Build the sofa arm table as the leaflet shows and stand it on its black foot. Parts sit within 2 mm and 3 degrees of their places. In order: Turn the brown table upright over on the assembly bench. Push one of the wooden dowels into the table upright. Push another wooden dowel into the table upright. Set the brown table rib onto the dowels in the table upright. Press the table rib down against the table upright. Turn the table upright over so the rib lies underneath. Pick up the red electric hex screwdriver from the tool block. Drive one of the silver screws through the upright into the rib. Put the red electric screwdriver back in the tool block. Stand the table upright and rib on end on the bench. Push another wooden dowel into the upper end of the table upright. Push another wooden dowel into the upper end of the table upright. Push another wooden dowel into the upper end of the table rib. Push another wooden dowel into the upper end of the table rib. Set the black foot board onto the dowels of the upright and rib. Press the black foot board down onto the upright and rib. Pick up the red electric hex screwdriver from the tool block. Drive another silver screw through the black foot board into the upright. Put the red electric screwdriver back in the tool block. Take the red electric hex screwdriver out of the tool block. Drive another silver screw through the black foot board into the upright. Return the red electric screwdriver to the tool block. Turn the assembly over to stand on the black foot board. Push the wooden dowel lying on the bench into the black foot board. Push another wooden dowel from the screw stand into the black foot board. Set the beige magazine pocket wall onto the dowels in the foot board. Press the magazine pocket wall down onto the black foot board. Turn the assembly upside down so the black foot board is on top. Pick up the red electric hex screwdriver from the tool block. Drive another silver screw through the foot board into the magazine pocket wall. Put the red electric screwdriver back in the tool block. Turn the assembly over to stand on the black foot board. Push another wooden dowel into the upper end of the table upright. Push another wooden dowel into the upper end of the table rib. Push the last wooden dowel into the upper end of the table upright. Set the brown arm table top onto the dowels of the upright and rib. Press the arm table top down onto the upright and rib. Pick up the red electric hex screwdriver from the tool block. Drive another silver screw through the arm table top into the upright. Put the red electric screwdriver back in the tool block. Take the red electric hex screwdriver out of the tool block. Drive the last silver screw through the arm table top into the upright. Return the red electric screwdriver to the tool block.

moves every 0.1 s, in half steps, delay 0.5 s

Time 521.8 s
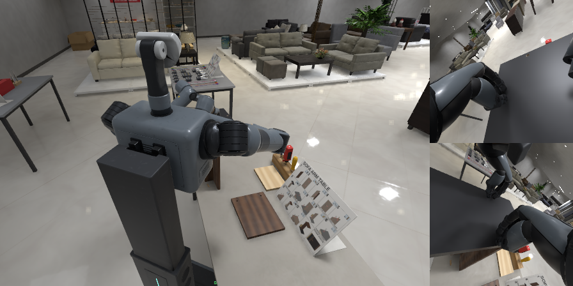C533 R492639515503599514528486595006t518538623i525560624m506560624r486561621e562619444 L482638555509599511431514429007t516464622i525440624m506440624r486439621e407644486

R500518506t498495500 Lt500501500
R504518507t499496501 Lt499500500
Rt499496501 Lt499500500
Rt499496501 Lt498501500
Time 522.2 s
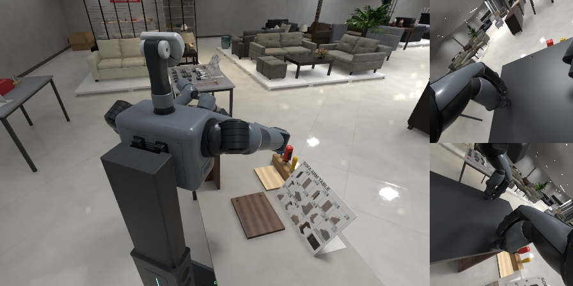C533 R493638517502599514528486595017t520527625i525560624m506561624r486561621e562618444 L483637558509599510431514429017t519474626i525440624m506440624r486439621e407644486

R499512502t499500500 L499516504t499500500
R501496504t500507498i500497499m500499500 L502504506t498500500
R509480504498496499500t501513496i500494498m500497499 L502492506
R528470497498488499500t501517495i499492498m500496499 L501480504
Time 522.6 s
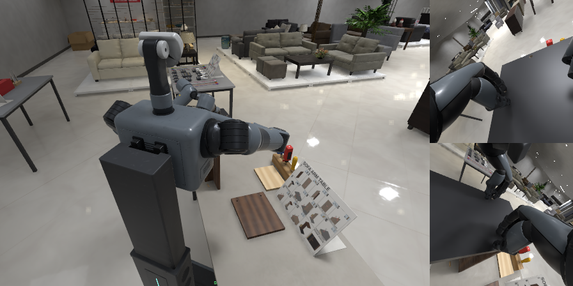C533 R493639517503599514528486595015t518529624i525560624m506561624r486561621e562618444 L483638557509599510431514429014t519471625i525440624m506440624r486439621e407644486

R548472485496478501500t501512496 L500474500t500498499
R564484475494472502500t499492503i500505502m500502501 L501482496t500497499
R571492473494468500500t499490503e560472422
R574496476491468498500
